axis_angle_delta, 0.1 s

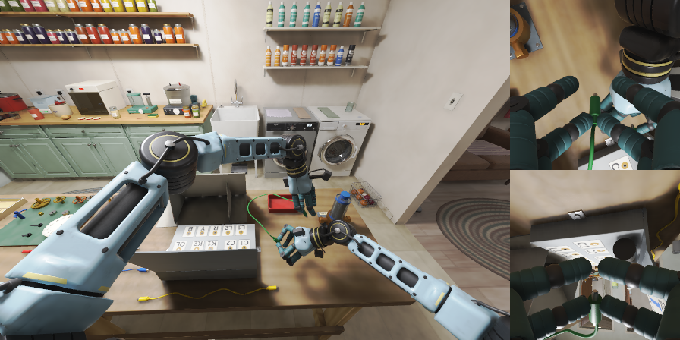R 476 49 105, -6 78 -62, -100 -7 1, 4, tips 19 -10 109, 19 10 109, -19 11 109, -19 -11 109. L 554 -23 243, -9 -39 -92, -100 5 8, 28, tips 19 22 131, 19 -22 131, -19 -9 128, -19 9 128. Base. Camera 139 26 672, 77 25 -59, 30 -95 0

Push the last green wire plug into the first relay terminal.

right gripper: 0.4; thumb: 0.0 0.0 0.0; index: 0.0 0.0 0.0; middle: 0.0 -0.5 -0.3; ring: 0.0 0.4 -0.3
left position: -0.8 3.7 -1.7; rotation: 0.62 -0.07 0.78 6.8; thumb: 0.0 0.0 0.0; index: 0.0 -0.1 0.0; middle: 0.0 0.7 -0.3; ring: 0.0 -0.7 -0.4
base: 0.0 0.0 0.0
